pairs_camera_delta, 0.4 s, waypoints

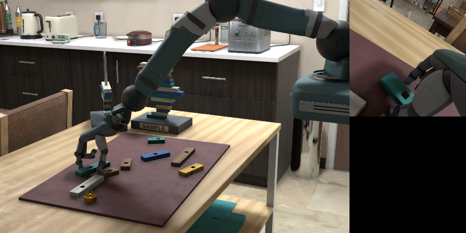R -244 144 1337, -9 100 -1, -95 -8 31, 27, tips 15 18 124, 15 76 125, 7 44 74. Base. Camera 526, -1 -96 -27

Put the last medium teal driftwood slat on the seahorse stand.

position x=+0 y=-1 z=-1 rotation rx=+0.0 ry=+0.0 rz=-0.2 grip=-7 thumb thumb_x=+0 thumb_y=+5 thumb_z=+0 index index_x=+0 index_y=-5 index_z=+0 middle middle_x=+0 middle_y=+0 middle_z=+0 | base forward=+0 left=+0 turn_left=+0.0
